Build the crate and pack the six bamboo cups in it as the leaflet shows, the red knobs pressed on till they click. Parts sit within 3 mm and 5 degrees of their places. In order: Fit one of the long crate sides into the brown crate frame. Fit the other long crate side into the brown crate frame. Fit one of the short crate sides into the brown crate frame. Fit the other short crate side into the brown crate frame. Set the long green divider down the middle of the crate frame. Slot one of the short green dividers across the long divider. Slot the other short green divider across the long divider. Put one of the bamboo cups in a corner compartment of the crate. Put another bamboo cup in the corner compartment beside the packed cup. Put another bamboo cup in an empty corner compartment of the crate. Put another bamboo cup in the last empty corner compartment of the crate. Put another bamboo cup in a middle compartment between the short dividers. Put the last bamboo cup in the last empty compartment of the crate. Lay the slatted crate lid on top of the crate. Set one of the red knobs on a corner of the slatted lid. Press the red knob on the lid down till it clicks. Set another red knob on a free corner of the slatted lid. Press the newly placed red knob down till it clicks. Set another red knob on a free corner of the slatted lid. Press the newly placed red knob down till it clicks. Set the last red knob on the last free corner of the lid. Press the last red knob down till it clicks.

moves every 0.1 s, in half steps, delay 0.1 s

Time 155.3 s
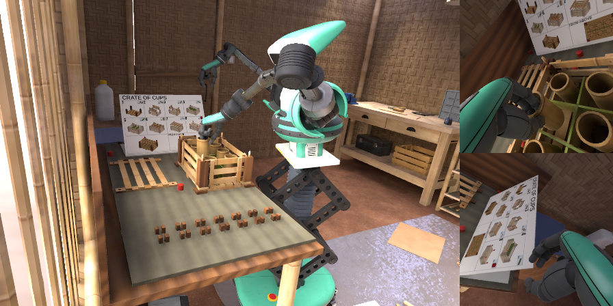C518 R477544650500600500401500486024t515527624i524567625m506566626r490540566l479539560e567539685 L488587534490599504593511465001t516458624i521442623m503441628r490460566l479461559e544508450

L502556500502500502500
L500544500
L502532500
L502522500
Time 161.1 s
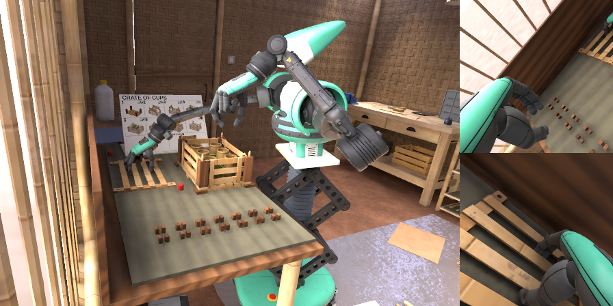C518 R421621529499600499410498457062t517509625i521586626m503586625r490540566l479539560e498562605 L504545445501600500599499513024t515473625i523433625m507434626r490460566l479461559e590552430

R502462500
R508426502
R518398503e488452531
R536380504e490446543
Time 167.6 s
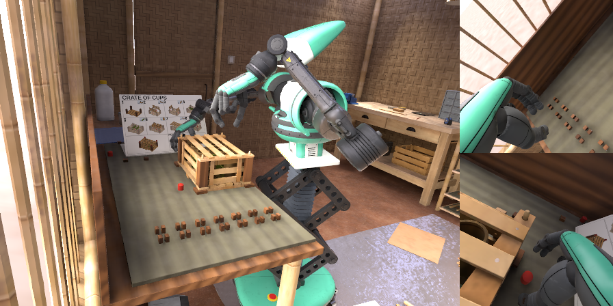C518 R459610576510596475409499458072t515503624i523590626m506590625r490540566l479539560e525559669 L504545445501600500599499513024t515473625i523433625m507434626r490460566l479461559e590552430

R502508498
hold
hold
R500506500t500505500i500498500m500497500
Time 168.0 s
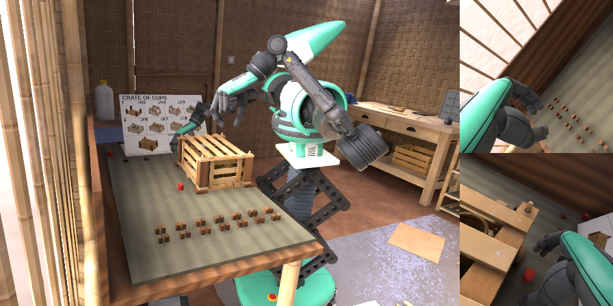C518 R459612576509596476409498458072t515503624i523590626m506590625r490540566l479539560e525559668 L504545445501600500599499513024t515473625i523433625m507434626r490460566l479461559e590552430

R500508500t500510500i500492500m500492500
R500510500t500513500i500489500m500488500
R500512500t500513500i500489500m500488500
R500518500t499500500i500497500m500497500
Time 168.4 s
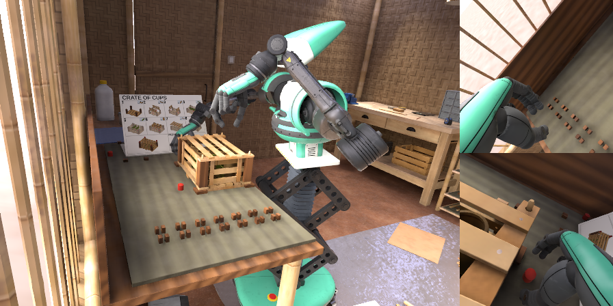C518 R459613575509597476409498458057t515512624i523583626m506583625r490540566l479539560e525560668 L504545445501600500599499513024t515473625i523433625m507434626r490460566l479461559e590552430

R500524500t500505500i500498500m500498500r500501499l500500499
R500528500t500499500i500497500m500498500l501500500
R500528502t500503500i500495500m500495500
R500520500i500499500m500499500
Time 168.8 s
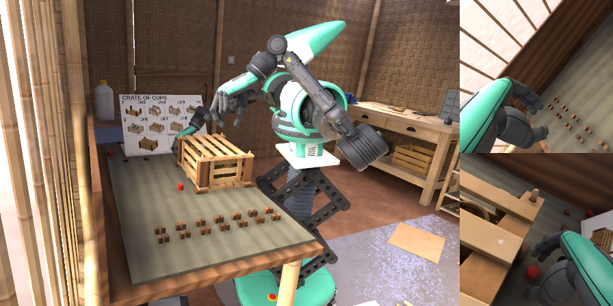C518 R459618575510597476409498458045t515518624i523578626m506577625r490540566l479539559e524561668 L504545445501600500599499513024t515473625i523433625m507434626r490460566l479461559e590552430

Rt500510499i500496499m500496499r500500499l500500499
Rt500501500i500498500m500499500r500500501l499500500
Rt500503500i500497500m500497500r500499500l500500499
Rr500500501l500500501
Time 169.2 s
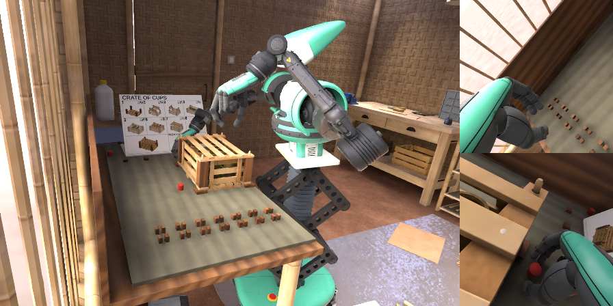C518 R459620575510596476409498458036t515523624i523573625m506573625r490541565l479539559e524562667 L504545445501600500599499513024t515473625i523433625m507434626r490460566l479461559e590552430

Rt500507500i501493500m500493500
Rt500510500i501488500m500489500
Rt500510500i500489500m500489500
Rt500504499i499498499m500498499r500500499l500500499
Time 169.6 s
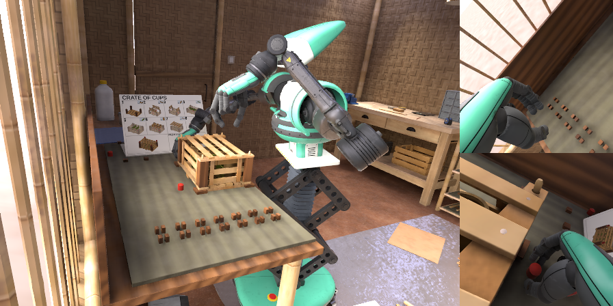C518 R459620575509596476409498458025t515527624i524567626m506567625r490540566l478539560e524562667 L504545445501600500599499513024t515473625i523433625m507434626r490460566l479461559e590552430

Rt500498500i500498500m501500500
Rt500504499i500496499m500497499
Rt501511497i499492498m500492498r500500497l501501498
Rt502519494i498490497m499490496l501501497
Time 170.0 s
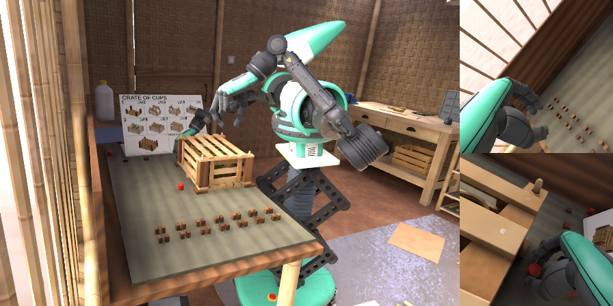C518 R459620575509596476409498458018t515530624i524561625m506563625r490540565l478539559e524562667 L504545445501600500599499513024t515473625i523433625m507434626r490460566l479461559e590552430

Rr500500497
Rt501512497i499495499m500494498r500500497l501500498
Rt500511497r500500497l500500498
Ri499494498l500500498
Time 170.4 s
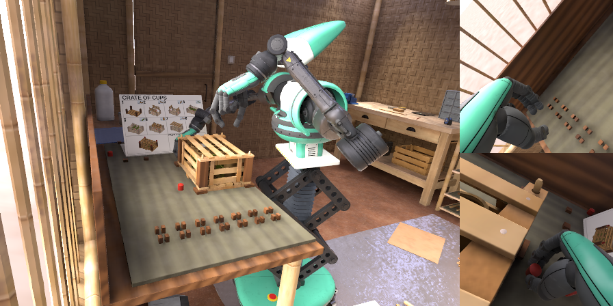C518 R459620575509596476409498458013t516532624i523559625m506561625r490540562l479540556e524562667 L504545445501600500599499513024t515473625i523433625m507434626r490460566l479461559e590552430

Rr500500497l500500498
hold
R500498500r500501497l500501498
R500484500
